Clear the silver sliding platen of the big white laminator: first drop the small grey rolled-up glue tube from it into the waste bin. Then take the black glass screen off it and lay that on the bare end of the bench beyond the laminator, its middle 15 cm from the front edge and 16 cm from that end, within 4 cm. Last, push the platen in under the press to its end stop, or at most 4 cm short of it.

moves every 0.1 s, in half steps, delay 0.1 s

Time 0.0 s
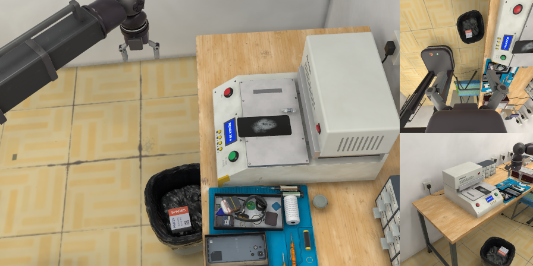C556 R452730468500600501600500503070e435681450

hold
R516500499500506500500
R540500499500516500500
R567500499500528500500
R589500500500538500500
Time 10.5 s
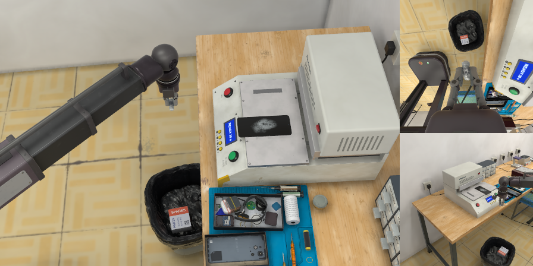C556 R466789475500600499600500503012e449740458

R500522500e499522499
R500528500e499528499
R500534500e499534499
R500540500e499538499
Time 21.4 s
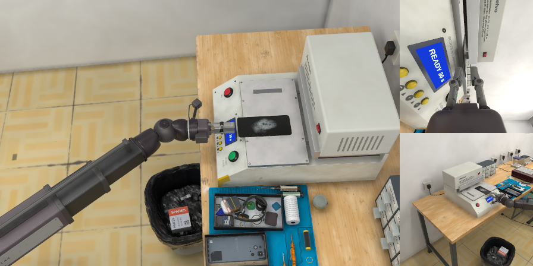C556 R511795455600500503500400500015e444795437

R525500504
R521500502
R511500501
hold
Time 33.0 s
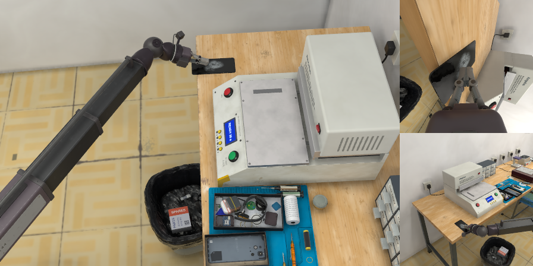C556 R491822545590544503544410501000e435801522

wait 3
R500502500
R500510500e500510500
R500514500e501514499
R500510500e501510499
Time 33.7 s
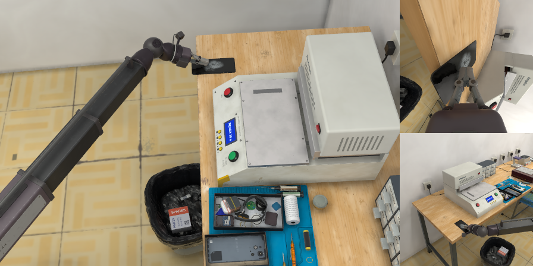C556 R491824545590543503543410502000e435803522

R500504500
hold
hold
R511504501
R526504498
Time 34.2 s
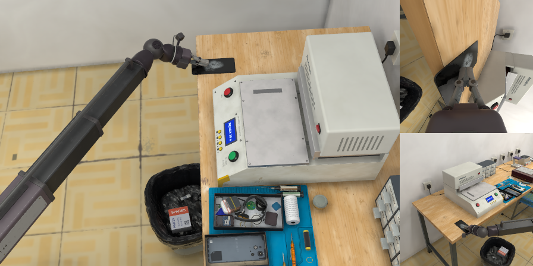C556 R491824545590543503543410502000e435803522

R540504499
R550504498
R555504499
R555504499
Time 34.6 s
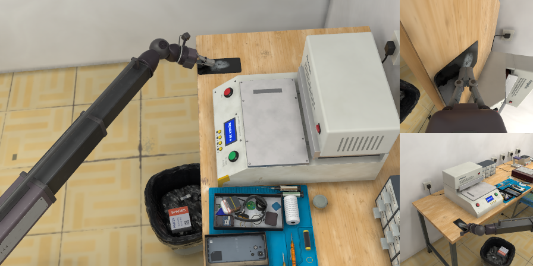C556 R500824545590543503543410502000e444803523

R554504500
R552504498501500501500
R544504498
R531504499
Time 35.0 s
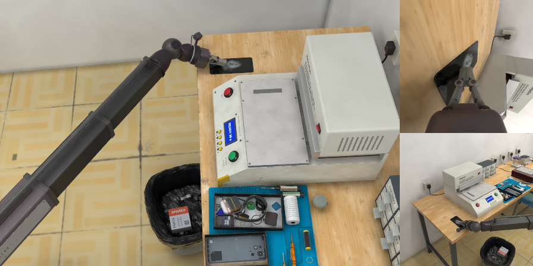C556 R510824545590543503543410501000e453803523

R520504501
hold
hold
hold
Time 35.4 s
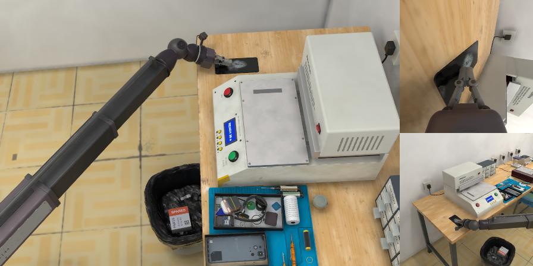C556 R512824545590543503543410501000e454803523

hold
R506498500e506494500
R506486500e506482500
R504468499e503468500
R500452500e500458500
R500444500e497456500
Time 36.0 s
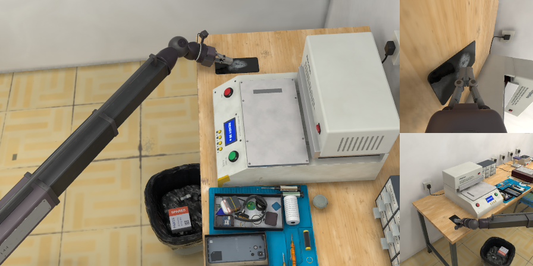C556 R512819545590544503544410501000e455797523

R500444500e497456500
R500450500e500456500
R500452500e500458500
R500448500e500458500
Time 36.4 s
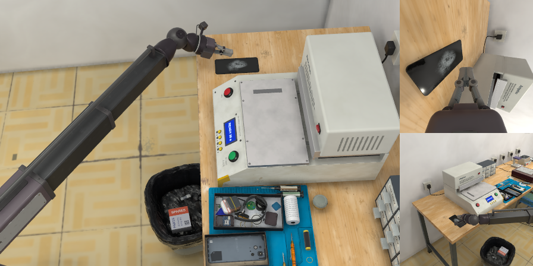C556 R512807545590543503542409501000e455786523

R500450500e500458500
R500452500e500458500
R500454500e500458500
R500460500e503458500
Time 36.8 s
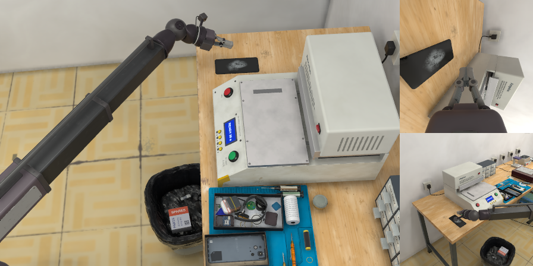C556 R512797545590543503543410501000e455776523

R500476500e503470500
hold
hold
R500500500
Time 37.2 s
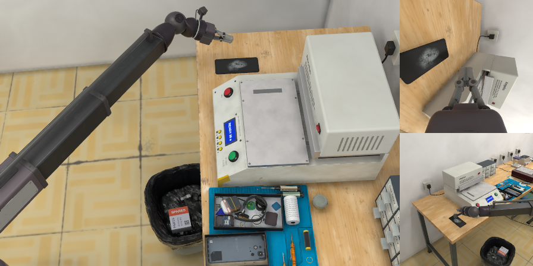C556 R512794545590544503544410501000e455773523

hold
hold
R497500476
R494500446
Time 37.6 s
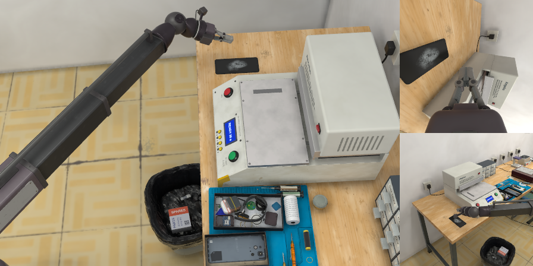C556 R512794541590544503544410501000e455773521

R491498416
R489498402
R488500395
R490500393499500501500
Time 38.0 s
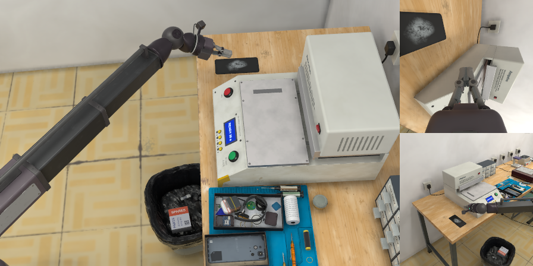C556 R510794519590544503544410501000e452773501

R490500393
R491498395
R495498394
R495500394
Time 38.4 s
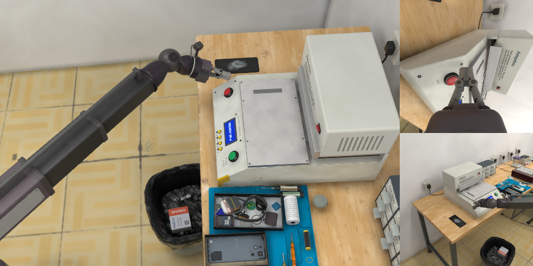C556 R509794499590544503544410502000e449772478

R495502394
R497500395
R508500404
R518500419
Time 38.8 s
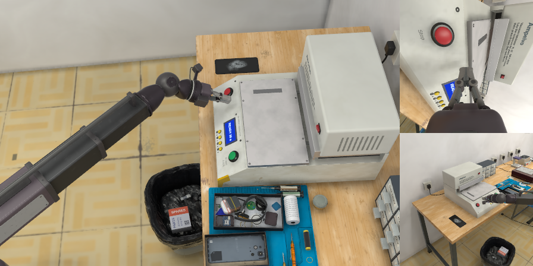C556 R509794476590544503544410502000e448772457

R534500451
R546500483
R557502500
R562500503
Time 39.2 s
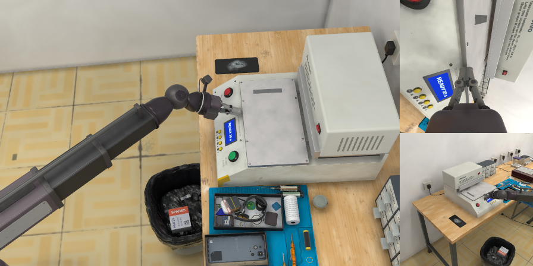C556 R518794469590544503544410502000e456772451

R571500501
R579502501
R582502501
R582502501
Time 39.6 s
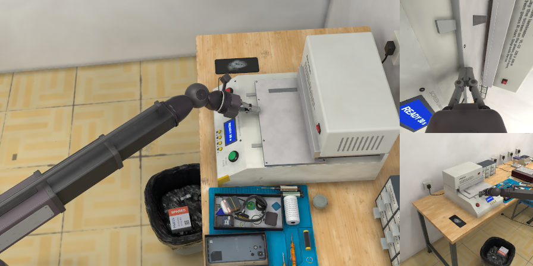C556 R537794470590544503544410502000e472772453

R582502501
R582502501
R574502501
R564502502
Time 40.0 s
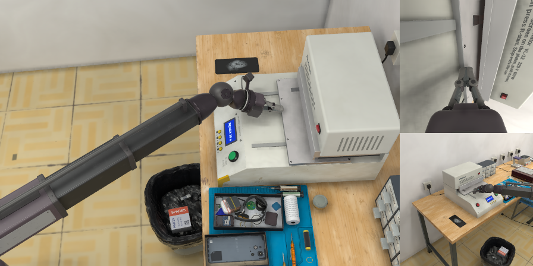C556 R551794470590544503544410502000e488772454

R551502500
R541502501
R523502501
hold
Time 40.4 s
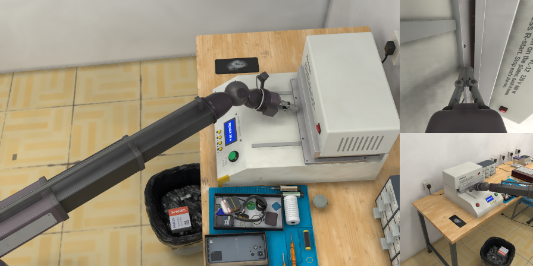C556 R560794471590544503544410502000e496772455

R500502500
hold
R497500500
R480492499499500493500
R456480499501500486510
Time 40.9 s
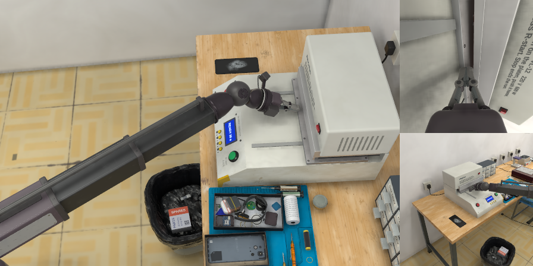C556 R558793470591542503542409502000e494773454

R432468499501502480500
R418464499500502479534
R411464500500500479500
R409466501501500480540
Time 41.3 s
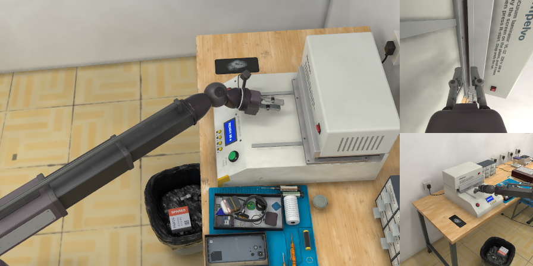C556 R541786470596528503528404501029e475773453

R409470498500500482530
R412472498501500483528
R432476499501500486500
R455484501499500490500
